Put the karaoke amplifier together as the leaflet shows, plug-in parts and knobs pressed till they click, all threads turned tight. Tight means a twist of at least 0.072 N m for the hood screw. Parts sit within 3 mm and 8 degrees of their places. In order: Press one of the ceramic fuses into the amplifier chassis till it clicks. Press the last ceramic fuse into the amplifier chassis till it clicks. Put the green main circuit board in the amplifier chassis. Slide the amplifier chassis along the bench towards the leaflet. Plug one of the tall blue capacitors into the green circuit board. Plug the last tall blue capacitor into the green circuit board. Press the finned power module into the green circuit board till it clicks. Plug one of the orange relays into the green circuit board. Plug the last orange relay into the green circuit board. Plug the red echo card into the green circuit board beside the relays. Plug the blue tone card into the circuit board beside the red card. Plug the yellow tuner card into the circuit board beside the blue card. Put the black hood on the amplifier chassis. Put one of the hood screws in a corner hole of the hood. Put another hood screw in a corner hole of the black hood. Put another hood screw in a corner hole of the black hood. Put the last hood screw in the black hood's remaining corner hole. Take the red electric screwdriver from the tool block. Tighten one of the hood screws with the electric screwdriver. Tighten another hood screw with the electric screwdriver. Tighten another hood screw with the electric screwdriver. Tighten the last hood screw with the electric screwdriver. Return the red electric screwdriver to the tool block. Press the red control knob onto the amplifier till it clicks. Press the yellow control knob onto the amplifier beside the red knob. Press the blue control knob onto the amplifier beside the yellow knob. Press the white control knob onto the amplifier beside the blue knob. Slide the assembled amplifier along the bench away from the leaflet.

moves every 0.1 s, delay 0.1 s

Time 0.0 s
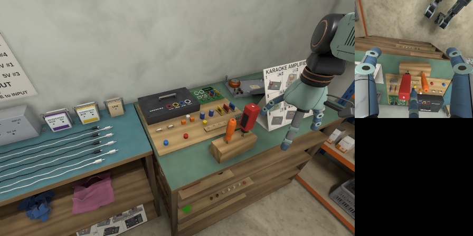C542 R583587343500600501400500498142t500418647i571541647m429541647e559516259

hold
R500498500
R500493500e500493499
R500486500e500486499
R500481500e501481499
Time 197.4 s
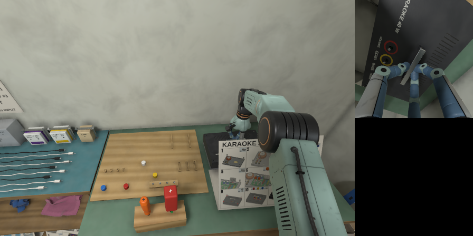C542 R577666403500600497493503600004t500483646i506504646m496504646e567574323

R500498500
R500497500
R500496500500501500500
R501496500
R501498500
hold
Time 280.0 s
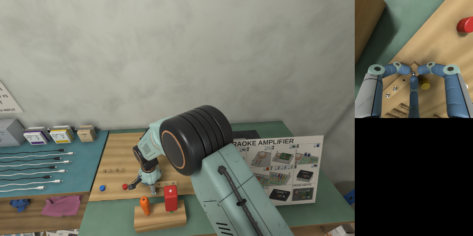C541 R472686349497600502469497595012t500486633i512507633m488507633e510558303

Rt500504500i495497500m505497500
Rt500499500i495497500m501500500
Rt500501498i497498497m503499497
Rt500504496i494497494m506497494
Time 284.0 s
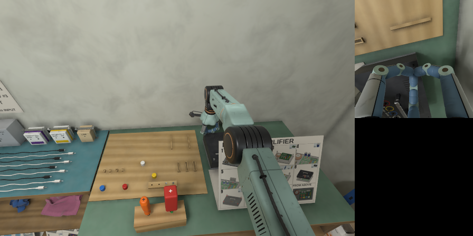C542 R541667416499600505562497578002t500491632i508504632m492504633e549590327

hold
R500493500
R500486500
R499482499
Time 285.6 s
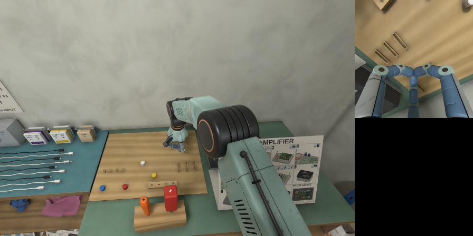C541 R496672386500600501443499582002t500491632i508504632m492504633e524567315

R472525482499478501500
R485524491500488501500
R495520496
R500511500
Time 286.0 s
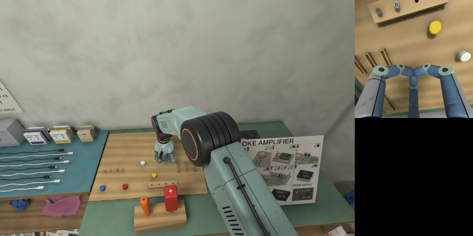C542 R486682379500600500422500562002t500491632i508504632m492504633e519572315

R500504500500500500500
hold
hold
R501502501i495495495m507495493
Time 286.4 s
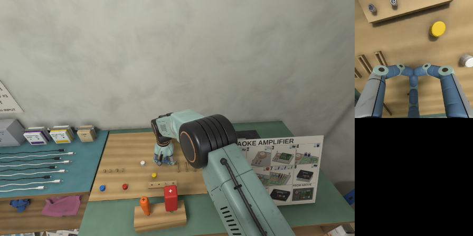C542 R486684379500600500422500562002t500491632i508504632m492504633e519572315

R501504501t500504497i496496496m506495494
R500505500i497496497m505496495
Rt500503498i498497498m504496496
R500504500m504497496
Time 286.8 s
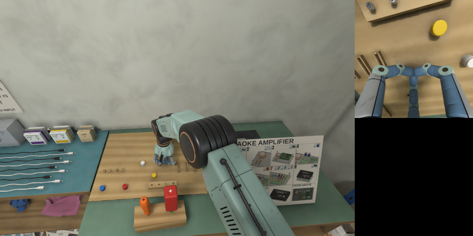C541 R486685379500600500422500562002t500490632i508504632m492504632e519573316

R500506500i498498499m503497497
R500507500
R500507501t500502499i499499499m502498498
Rt500501499i499500499m501499500
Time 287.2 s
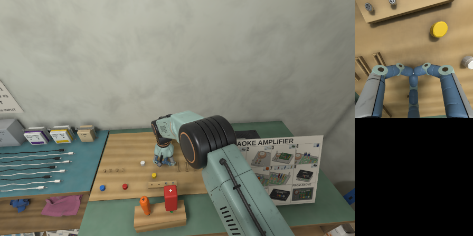C541 R486687379500600500422500562003t500490632i509503633m492503631e519574316

Rt500499499i500501499m499501501
Rt500497499i502502499m497502501
hold
Rt500498500i503502500m497502500
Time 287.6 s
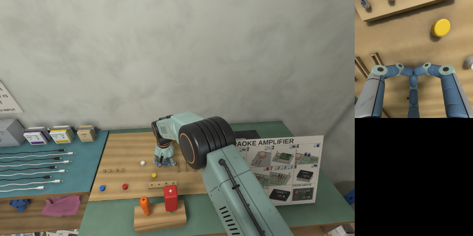C541 R486687379500600500422500562006t500488631i510504632m491504631e519575316

Rt500499501i502502501m498502501
Rm498502501
Rt500496501i504503501m495503501
hold
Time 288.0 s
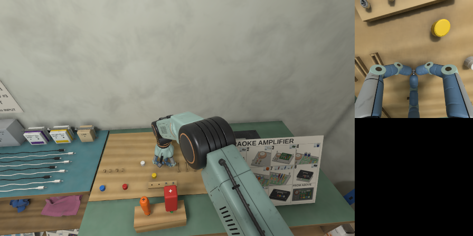C542 R486687379500600500422500562012t500486632i513507633m488507632e519575316

hold
Rt500498500
R500499500t500499500
R500493500
R500487501
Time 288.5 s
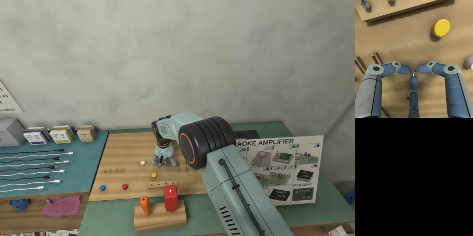C542 R486687379500600500422500562020t500482633i516508633m485509633e519574316

R500482503
R499480504
R499487503
R500496501
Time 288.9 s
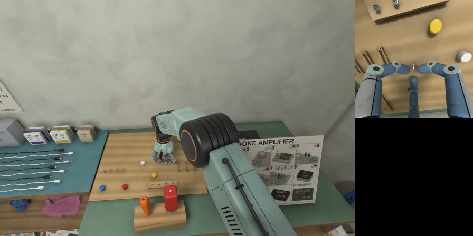C542 R486679381500600501422500562020t500482633i516508633m484509633e519570315

hold
hold
R500502500500507500500
R500503499500516500500
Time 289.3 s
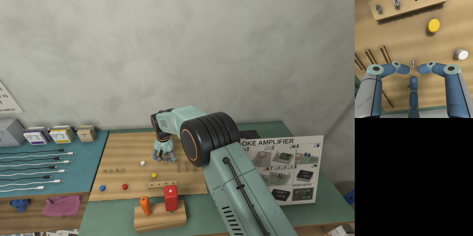C542 R486679381500600500425500566020t500482633i516508633m484509633e519570315

R500503499500523500500
R500504499500527500500
R500504499500528500500
R501505499500529500500
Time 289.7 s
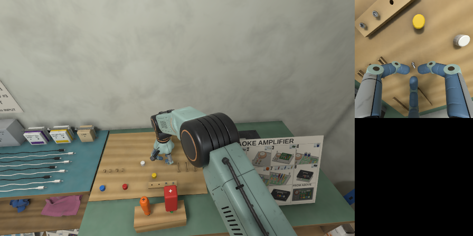C542 R486681380500600500455500589020t500482633i516508633m484509633e519571315

R501505499500529500500
R500505499500529500500
R500505499501527500500
R500505499501524500500
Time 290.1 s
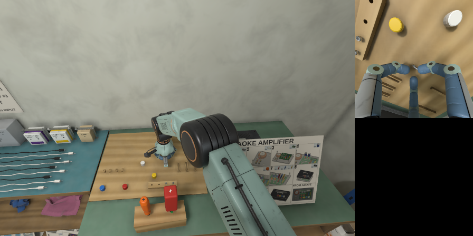C542 R486683380500600500496500600020t500482633i516508633m484509633e519572315

R500507500500517500500
R500509500500509500500
R500510500500504500500
R500510500t500505500i495498499m504498500
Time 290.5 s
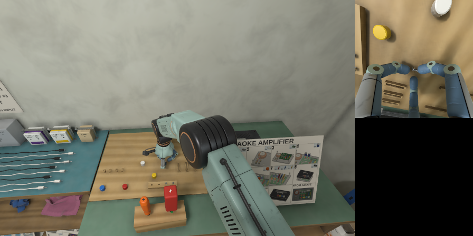C542 R486687380500600500514500599020t500482633i516508633m484509633e519574316

R500507500
Rt500505500i495498500m504498500
Rt500504500i496498500m505498500
Rt500504500i496498500m504498500
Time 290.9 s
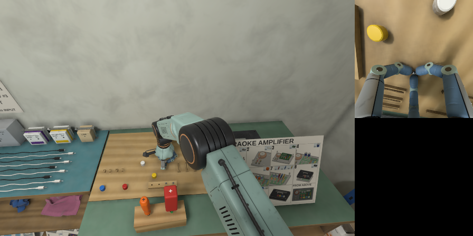C542 R486688380500600500514500599009t500488633i510506633m489506633e519575316

Rt500504500i496497500m504497500
Rt500505500i496497500m504497500
Rt500501499i498499498m502499498
Rt500502497i496498496m504497496
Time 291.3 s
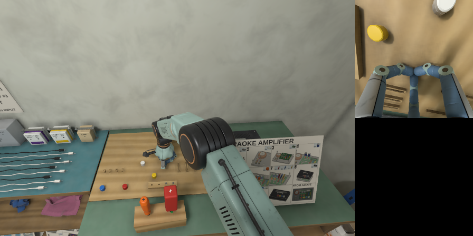C541 R486688380500600500514500599003t500491633i508505633m492505633e519575316

Rt500503496m505497495
Rm504498497
Rt500503498
hold
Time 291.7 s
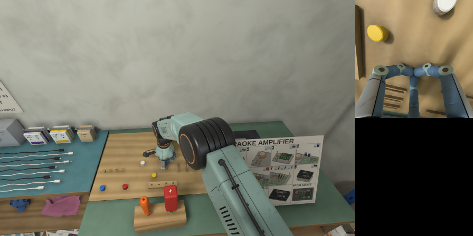C542 R486688380500600500514500599002t500491632i508505632m492505632e519575316

hold
R500496500
R500492500
R500491500
R500491500
R499489498501496498500
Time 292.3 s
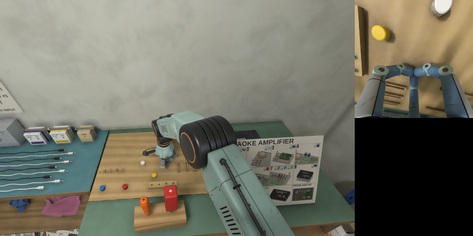C542 R486685380500600500514500599002t500491632i508505632m492505632e519573316

R498487496502491495500
R496487492503484491500
R494489488503479488500
R493491487503476485500
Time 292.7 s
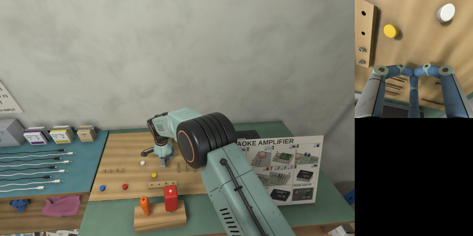C542 R485680377509599505496496600002t500491632i507505632m492505632e515568311

R493494487502474483500
R493495487500474483500
R494496486499475482500
R493497486498475481500
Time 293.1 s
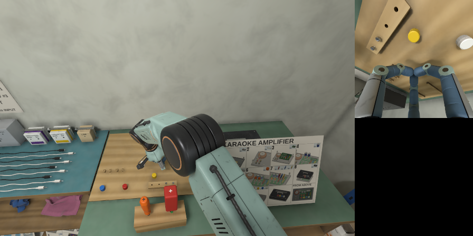C542 R483677371530594514457500590002t500491632i507505632m492505632e507567306

R493498487496476481500
R493499487495477480500
R493499487494478480500
R493500486493478479500
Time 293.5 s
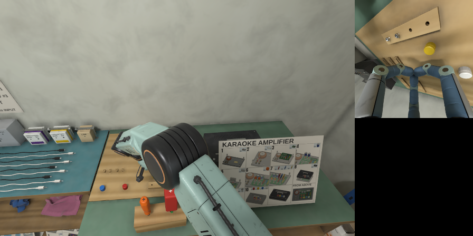C542 R481676366549584523431521569002t500491632i507505632m492505632e498571301

R494501486492479479500
R494502486490480478500
R494502487490482478500
R493503487489483477500
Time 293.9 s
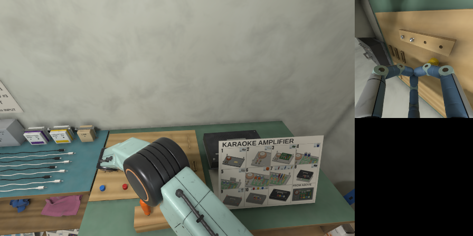C542 R479676360565569531425553540002t500491632i507505632m492505632e489579297

R493503487488484476500
R494504486487485476500
R494505486486486476500
R494506487486488476500
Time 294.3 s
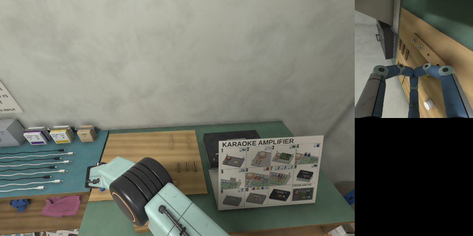C542 R476677354578550537443581511002t500491632i507505632m492505632e482592292

R495507488487490478500
R496509491489493483500
R498508494493496488500
R499505497497498494500
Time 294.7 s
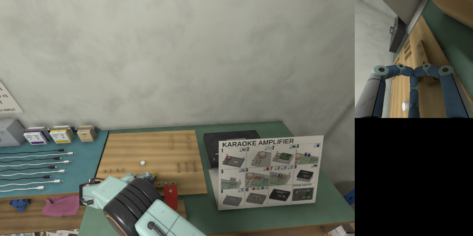C542 R474680349585532541471595487002t500491632i507505632m492505632e479605289

R499502499499499498500i497497498m503497498
R500501500
hold
hold
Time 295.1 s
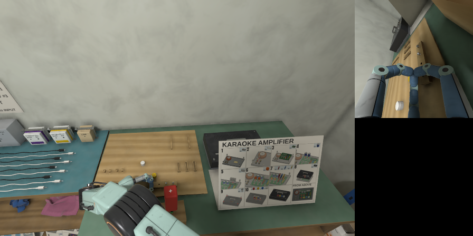C542 R474680349586531541473595486002t500491632i508504632m492504632e479606289

R500502500
R501504500
R501505500
R501505501
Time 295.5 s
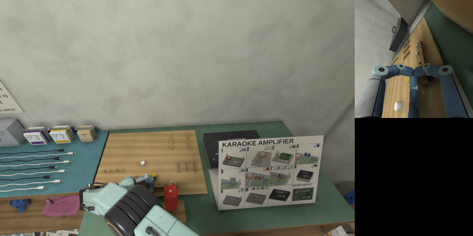C542 R475682349586531541473595486002t500491632i508504632m492504632e479607289

R500504501
R500503500
R500503499
R500503500
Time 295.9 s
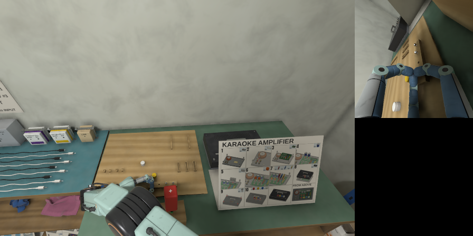C542 R475683349586531541472595486002t500490632i508504632m491503632e479609289

R500503500
Rt500503498i497498497m504501498
R500503499
R500503500
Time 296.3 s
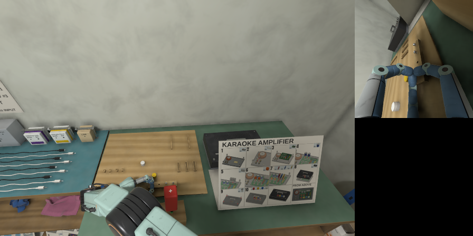C541 R474684349586531541472595486002t500490632i508503632m491502632e479609289

R500503500
hold
hold
Rt500502499i498500499m503502499
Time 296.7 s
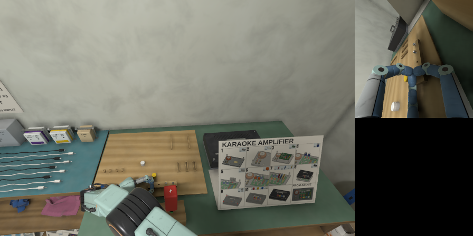C541 R474684349586531541472595487003t500490632i509502632m491501632e478610289

Rt500501500i500501500m500501500
Rt500499500i501501500m499501500
hold
hold
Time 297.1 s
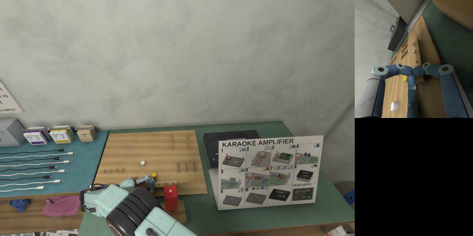C541 R474684349586531541472595486005t500489633i509502631m490500632e479610288

R500501500
Rt500497500i503503501m498504501
Rm498505501
Rt500498500i503504501m497505501
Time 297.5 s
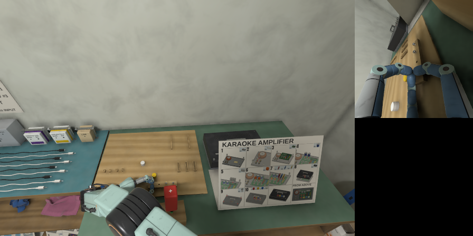C541 R474684349586531541472595486008t500486633i511503631m489501631e479610288

Rm498505501
R500501500500500500500t500501500
Ri501503501m499505501
R500498500
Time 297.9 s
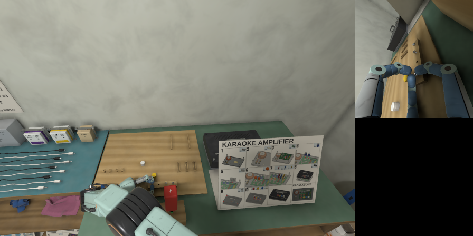C541 R474684349585531541472595487010t500486633i512504631m487502632e479609289

R500491500m500505501
R500485500i500501501
R500482500m501500500
R500487500i499500500
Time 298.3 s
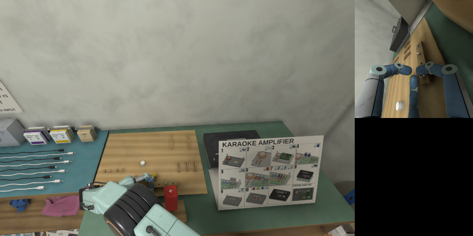C542 R475678349585531542472595486012t500487633i513506633m487507632e479603289

R500494500m501499500
Rm501500500
hold
hold
R500498500503502505500t500497500i502502500m497502500
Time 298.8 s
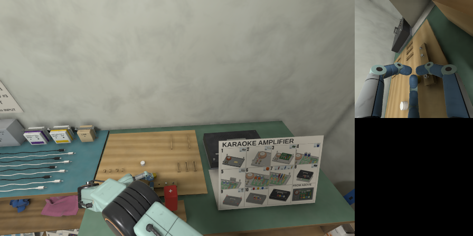C542 R475677349586531541472595486011t500487633i512506632m488506632e479602289

R499497500506504511500
R499496500510507518500m498502500
R500496500513510524500
R501496500515514529500
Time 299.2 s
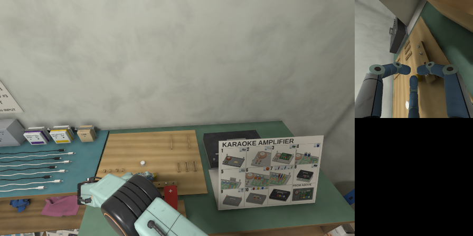C542 R474676349581543539453588500016t500484633i514508632m486508632e481590290

R501496500515518531500
R500496501514522532500
R500497501513523531500
R500497501511526531500
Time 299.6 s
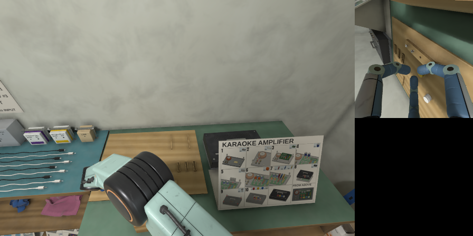C542 R474675349565570531424555535016t500484633i514508633m486508632e489572293

R500498500509527529500
R500498501507529528500
R501498501504530527500
R501498500502532526500
